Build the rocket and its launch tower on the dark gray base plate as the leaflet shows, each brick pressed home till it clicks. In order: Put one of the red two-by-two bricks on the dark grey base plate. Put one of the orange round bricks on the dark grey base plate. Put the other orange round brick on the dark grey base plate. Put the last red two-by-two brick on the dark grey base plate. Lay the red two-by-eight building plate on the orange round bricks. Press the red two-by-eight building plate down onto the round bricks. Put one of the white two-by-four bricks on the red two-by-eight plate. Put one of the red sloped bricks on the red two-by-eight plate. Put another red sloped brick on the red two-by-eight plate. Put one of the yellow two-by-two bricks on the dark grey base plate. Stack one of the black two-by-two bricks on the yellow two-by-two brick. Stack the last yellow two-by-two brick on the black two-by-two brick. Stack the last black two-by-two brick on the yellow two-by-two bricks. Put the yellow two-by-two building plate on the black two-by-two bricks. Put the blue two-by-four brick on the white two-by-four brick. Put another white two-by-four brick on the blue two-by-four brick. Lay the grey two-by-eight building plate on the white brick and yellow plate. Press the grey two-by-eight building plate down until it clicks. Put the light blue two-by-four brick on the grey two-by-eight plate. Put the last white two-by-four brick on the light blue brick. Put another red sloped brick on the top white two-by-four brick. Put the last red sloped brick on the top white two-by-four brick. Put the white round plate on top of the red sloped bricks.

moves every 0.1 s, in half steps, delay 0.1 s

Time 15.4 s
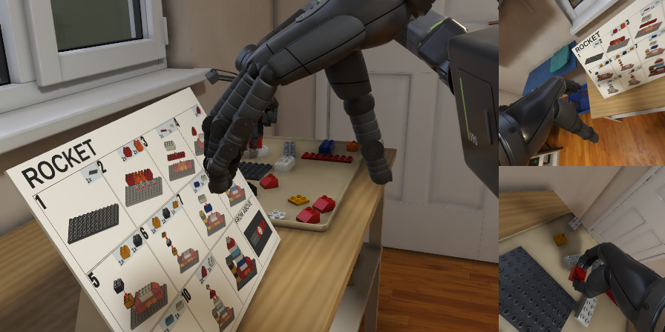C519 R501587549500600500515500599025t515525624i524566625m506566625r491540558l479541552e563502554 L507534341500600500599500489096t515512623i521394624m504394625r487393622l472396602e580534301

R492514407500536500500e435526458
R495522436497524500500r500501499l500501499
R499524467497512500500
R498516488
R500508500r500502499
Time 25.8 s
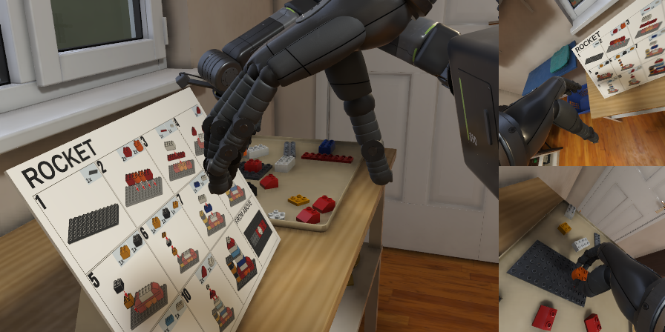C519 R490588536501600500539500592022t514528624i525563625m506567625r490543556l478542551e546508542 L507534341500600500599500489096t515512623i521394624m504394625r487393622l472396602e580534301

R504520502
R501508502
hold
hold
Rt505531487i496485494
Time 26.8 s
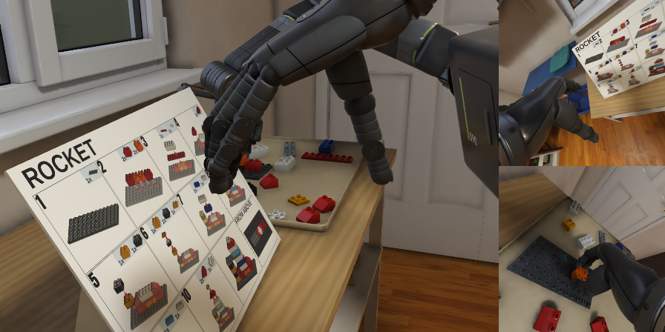C519 R491593536500600500538500593022t515528624i525563625m506567625r490543556l478542551e545510542 L507534341500600500599500489096t515512623i521394624m504394625r487393622l472396602e580534301

R508516491
R500510497
R500500506
R501496510
R501496507
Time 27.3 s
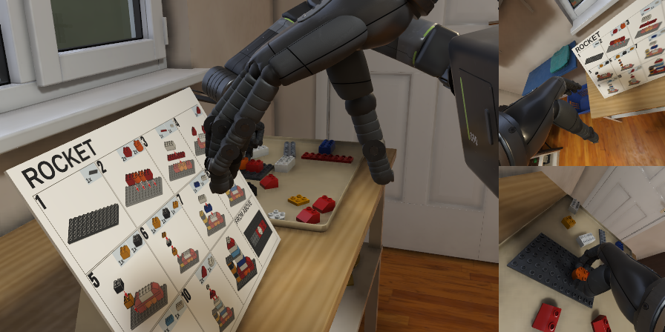C519 R491595535500600502538498593022t514528624i525563625m506567625r490543556l478542551e544511542 L507534340500600500599500489096t515512623i521394624m504394625r487393622l472396602e580534301

R502500499
R502506496
R502514499
R501518502
R503522500
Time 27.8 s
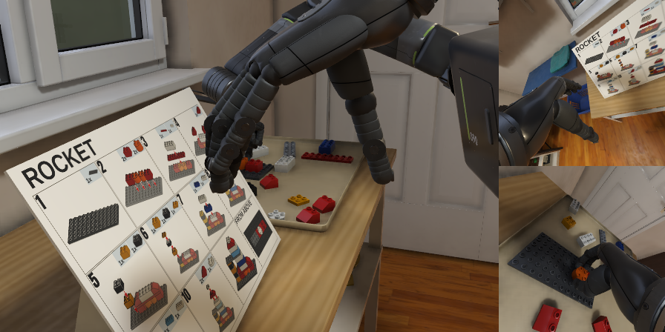C519 R491595536500600502538498593022t515528624i525563625m506567625r490543556l478542551e544511542 L507534340500600500599500489096t515512623i521394624m504394625r487393622l472396602e580534301

R503522500
hold
R501512502m500484494
R501502502
R501500502
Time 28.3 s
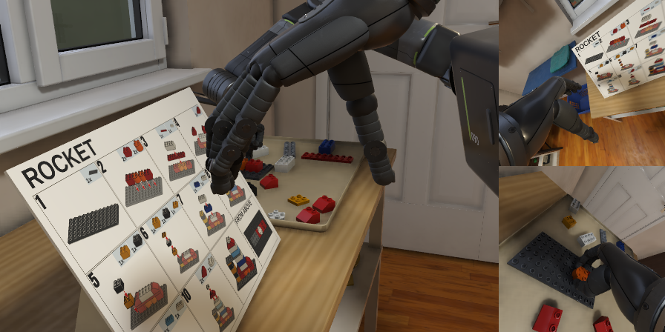C519 R491596536500600502538498593022t515528624i525563625m505567625r490543556l478542551e544512541 L507534340500600500599500489096t515512623i521394624m504394625r487393622l472396602e580534301

hold
R501502502
hold
hold
R501500502t502517495i498492498m500491497
Rt500501500i500499500m500499500
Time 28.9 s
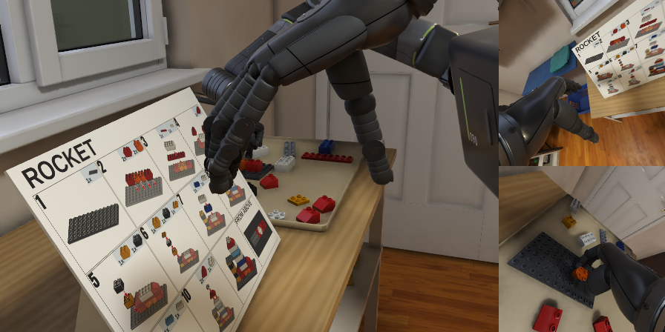C519 R491596536500600502538498593023t514528624i525563625m505568625r490543556l478542551e544511541 L507534341500600500599500489096t515512623i521394624m504394625r487393622l472396602e580534301

R501498502t500499500i500501500m500501500
Rt500499500i500502500m500502500
Rt500499500i500502500m500502500
R501492502t500498500i500502500m500502500
R502472499498496501500t501491500i499509500m501508500r500500503l501498502
R501454492498488501500t501492500i499509500m501507500r500499504l500499502
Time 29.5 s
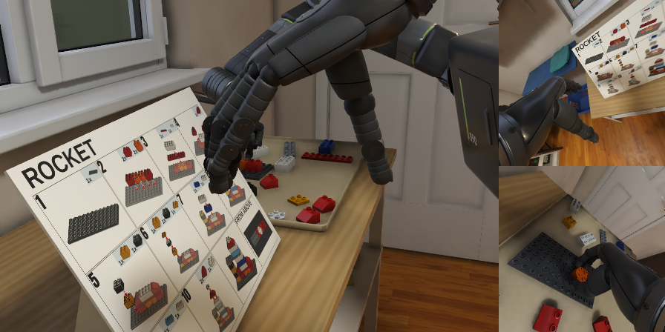C519 R491595536500600502538499593029t514524624i525567625m505571625r490543556l478542551e544511542 L507534341500600500599500489096t515512623i521394624m504394625r487393622l472396602e580534301

R500454469500466500500t501495500i499507500m501504500r500498507l500499504e516484510
R499468446500442500500m500499500l500499503e511494509
R496484433500428500500m500499500r500501503l501498504e511496509
R494490434500424500500r500500502l501498503e510490505
R497496440499422498500r500500502l501499503e510508515
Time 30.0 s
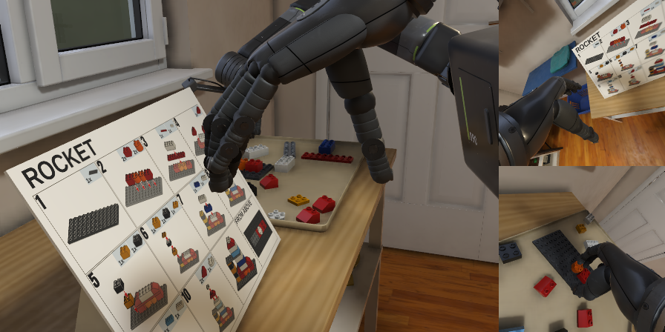C519 R490587525499600501501499600043t515518624i524575625m506576625r490541563l479539557e547507543 L507534341500600500599500489096t515512623i521394624m504394625r487393622l472396602e580534301

R496492443499422498500e517508523
R499494449498424501500r500499501e520510527
R497494450498422501500r500499501l500500501
R497494450498422501500
R498494452500422500500
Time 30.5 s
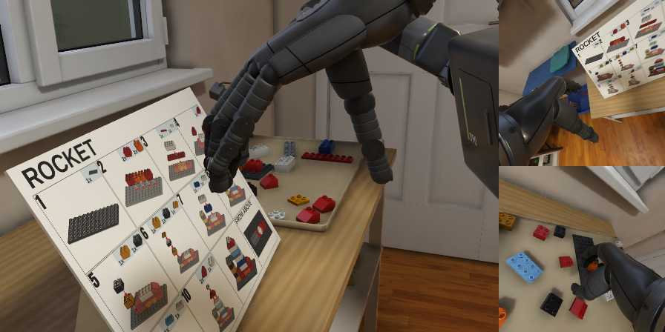C519 R489586512499600501441499581043t515518624i524575625m506576625r490540566l479539559e551508548 L507533341500600500599500489096t515512623i521394624m504394625r487393622l472396602e580534301

R498494452500424500500
R497494453499424498500
R497496453497424500500
R497494450498422501500
R499494449498422501500e514512517
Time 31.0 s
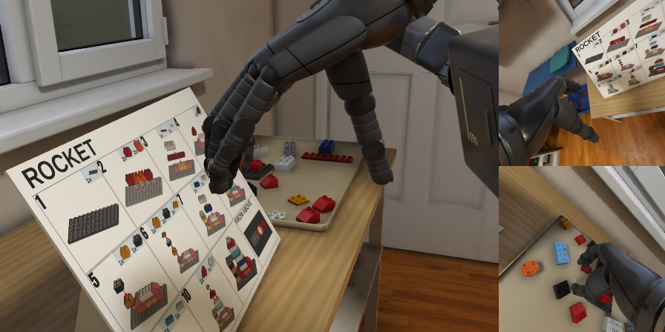C519 R488585500500600500405500530043t515518624i524575625m506576625r490540566l479539559e556508552 L507534341500600500599500489096t515512623i521394624m504394625r487393622l472396602e580534301

R497494447500422500500e508512512
R496494446499424498500
R495494441499424498500
R494494437497428500500
R495496439498434501500
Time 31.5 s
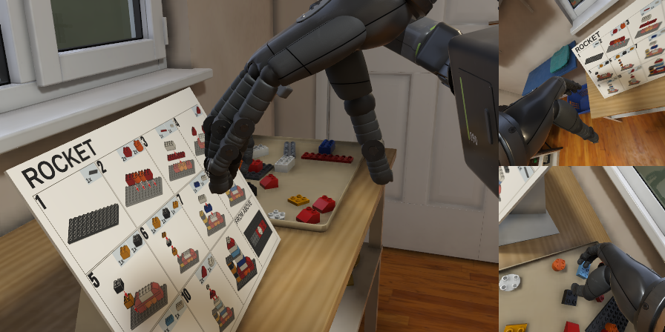C519 R487584487501600501405501468043t515518624i524575625m506576625r490540566l479539559e557509553 L507534341500600500599500489096t515512623i521394624m504394625r487393622l472396602e580534301

R498508452498450501500
R500518469500466500500
R500520487500482500500
R502512496
hold
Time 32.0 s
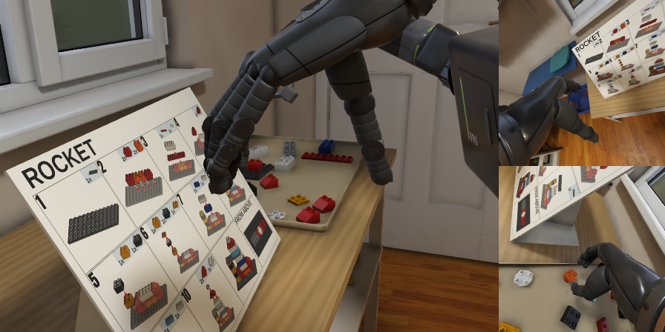C519 R486587478500600501420501439043t515518624i524575625m506576625r490540566l479539559e552511550 L507534341500600500599500489096t515512623i521394624m504394625r487393622l472396602e580534301

hold
hold
hold
R508494506503502495500
R516494510507502489500
R522504510511502485500
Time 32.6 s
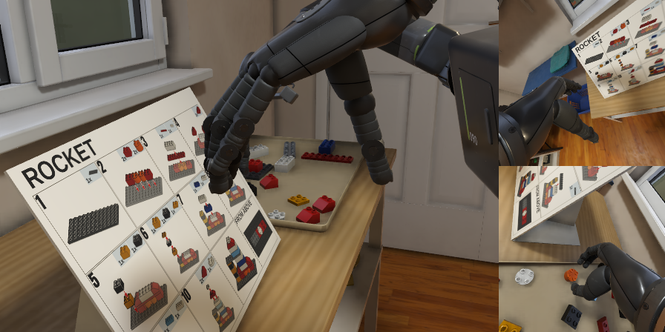C519 R487587479502600502420503440043t515518624i524575625m506576625r490540566l479539559e552511550 L507534341500600500599500489096t515512623i521394624m504394625r487393622l472396602e580534301

R523522509513502484500
R516532507508502488500
R508532504
R503520503
R503510503
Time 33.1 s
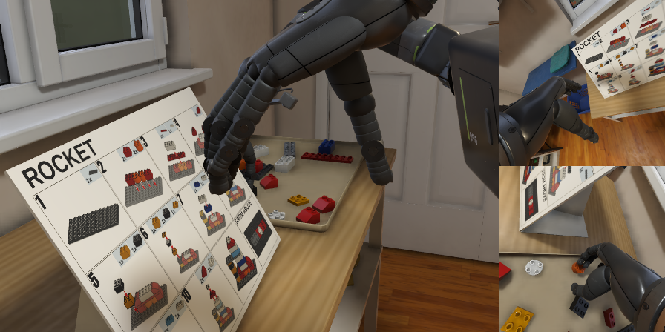C519 R490592480511599507420513441042t515518624i524574625m506575625r490540566l479539559e550510548 L507534341500600500599500489096t515512623i521394624m504394625r487393622l472396602e580534301

R508510509502500499500i500502501
R511510517i500503501
R514510522e513510518
R513510525
R511512522
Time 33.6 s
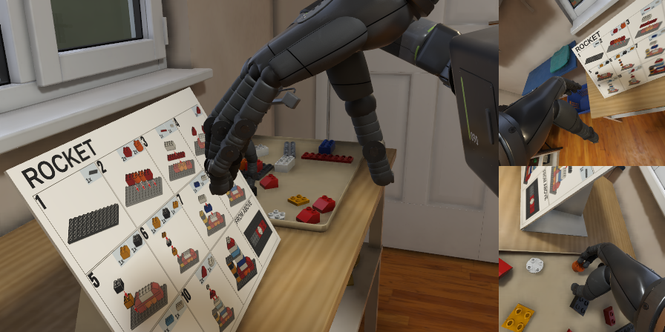C519 R491592482510599507420512441044t515518624i525579625m506576625r490540566l479539559e551511549 L507534340500600500599500489096t515512623i521394624m504394625r487393622l472396602e580534301

R508504512i499498500
R505488506502500499500
R503472503498500501500
R490460495494500508500i500498500
R483462489490500513500i500499500
